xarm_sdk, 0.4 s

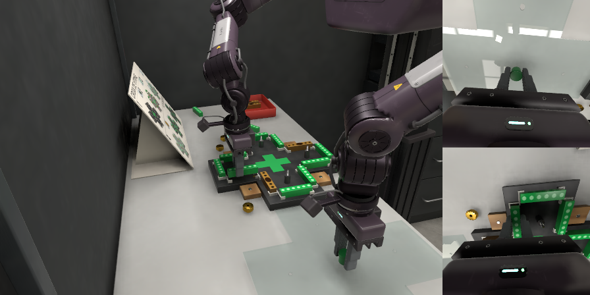R 437 -45 52, 0 -1 -100, -19 -98 1, 17. L 384 311 38, 0 0 -100, -20 -98 0, 25. Base. Camera 747 624 511, -32 -82 -46, -92 39 -6
right.set_servo_cartesian([436.8, -45.3, 52.4, 179.7, 0.0, -11.1])
right.set_gripper_position(130)
left.set_servo_cartesian([384.4, 311.3, 38.2, -179.8, -0.1, -11.4])
left.set_gripper_position(194)
base.move(0.0, 0.0, 0.0)

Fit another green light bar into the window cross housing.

right.set_servo_cartesian([437.4, -45.4, 47.3, 179.7, 0.0, -11.1])
right.set_gripper_position(68)
left.set_servo_cartesian([384.2, 311.1, 39.9, -179.8, -0.1, -11.4])
left.set_gripper_position(4)
base.move(0.2, 0.2, 0.0)
